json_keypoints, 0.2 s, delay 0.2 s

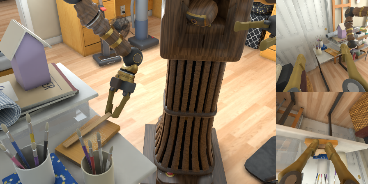R 384 -323 736, 56 -30 -77, 60 79 13, 19. L 376 86 1043, 41 -91 -7, -91 -41 8, 100. Camera 1108 -173 1348, -81 -7 -58, -8 100 0
{"right": {"points": [316.7, -287.4, 829.2, 372.2, -338.7, 734.0, 395.4, -308.2, 738.9]}, "left": {"points": [327.4, 195.6, 1051.0, 321.6, 61.6, 1047.7, 430.6, 110.9, 1037.9]}}

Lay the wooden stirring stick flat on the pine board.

{"right": {"points": [315.2, -288.2, 819.4, 378.3, -331.1, 726.2, 390.2, -315.3, 729.2]}, "left": {"points": [327.3, 195.5, 1050.9, 321.7, 61.5, 1047.6, 430.6, 110.9, 1038.0]}}
